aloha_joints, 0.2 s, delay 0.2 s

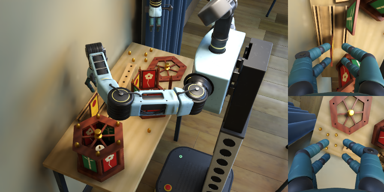R joints 120 69 -110 108 -78 94 101, 443 -322 245, 0 0 -100, -43 90 0, 28, tips 19 -22 131, 19 22 131, -19 21 131, -19 -22 131. L joints 97 40 -94 90 -85 91 -130, 519 176 198, 1 0 -100, -100 0 -1, 22, tips 18 19 131, 19 -19 131, -19 -19 131, -19 19 131. Torso joints 696. Base. Camera -65 1085 1285, 25 -64 -73, -92 -39 2
[1.698, 0.700, -1.633, 1.570, -1.478, 1.581, -2.277, 0.20, 0.018, 0.019, 0.131, 0.019, -0.019, 0.131, -0.019, -0.019, 0.131, -0.019, 0.019, 0.131, 2.089, 1.206, -1.919, 1.877, -1.358, 1.646, 1.769, 0.25, 0.019, -0.022, 0.131, 0.019, 0.022, 0.131, -0.019, 0.021, 0.131, -0.019, -0.022, 0.131, 0.696, 0.000, 0.000, 0.000]

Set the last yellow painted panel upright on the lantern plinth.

[1.677, 0.729, -1.640, 1.484, -1.496, 1.570, -2.392, 0.20, 0.018, 0.019, 0.130, 0.019, -0.020, 0.131, -0.019, -0.020, 0.131, -0.019, 0.019, 0.131, 2.090, 1.206, -1.919, 1.877, -1.358, 1.647, 1.770, 0.25, 0.019, -0.022, 0.132, 0.019, 0.022, 0.131, -0.019, 0.021, 0.131, -0.019, -0.021, 0.130, 0.696, 0.000, 0.000, 0.000]
